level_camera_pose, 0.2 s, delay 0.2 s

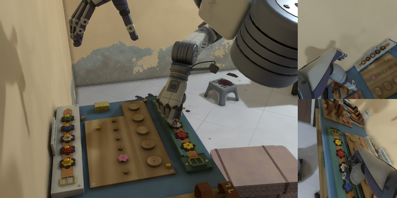R 75 528 802, 0 100 1, -46 1 -89, 2, tips 18 34 106, 18 57 108, 6 45 64, -10 42 57, -22 41 52. L -93 191 625, 0 100 0, 99 0 14, 96, tips 15 12 123, 21 -106 124, 4 -106 125, -13 -107 122, -28 -104 102. Base. Camera 546, -1 48 88, 100 1 0
R519632451500600501454501411002t500500500i500500500m500500500r500500500l500500500 L477548406500600500599500514096t500500500i500500500m500500500r500500500l500500500 B500500500

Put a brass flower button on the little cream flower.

R519633451501600501454501411000t500502498i501496499
